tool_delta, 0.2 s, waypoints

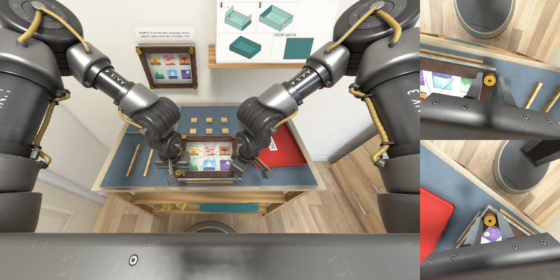R 119 519 237, 0 100 0, -64 0 -77, 32. L -126 518 236, 0 100 0, -100 0 2, 32. Base. Head 0 53. Camera 596, 0 79 61, 100 0 0

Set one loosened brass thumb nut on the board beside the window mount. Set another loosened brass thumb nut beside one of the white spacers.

R499499500500500501500 L499500500500500501500 B500500500
